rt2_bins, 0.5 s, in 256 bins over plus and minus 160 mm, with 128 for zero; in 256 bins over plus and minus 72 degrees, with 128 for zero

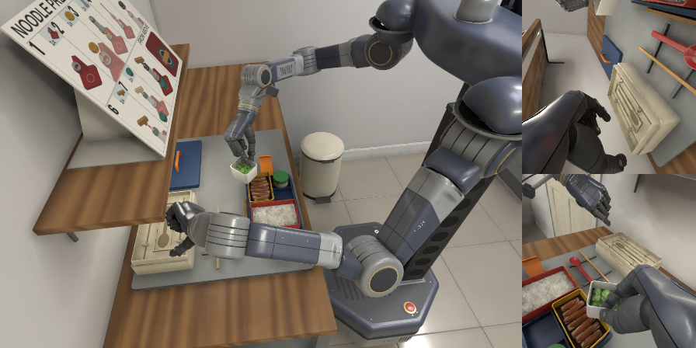R 503 -49 935, -20 40 -89, 85 53 4, 0, tips 14 40 124, 17 52 126, 6 45 63, -10 43 56, -22 42 51. L 684 198 950, 70 0 -71, 1 100 0, 36, tips 15 -11 125, 15 -81 126, 6 -43 75, -10 -41 66, -21 -39 60. Base. Camera 502 597 1534, -3 -70 -72, -99 10 -5

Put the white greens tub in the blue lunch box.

0 93 148 128 130 126 103 254 128 128 128 128 128 128 128 128 128 128 128 128 128 128 128 128 128 128 128 128 128 199 128 123 128 128 135 128 127 127 128 128 129 128 128 128 128 128 128 128
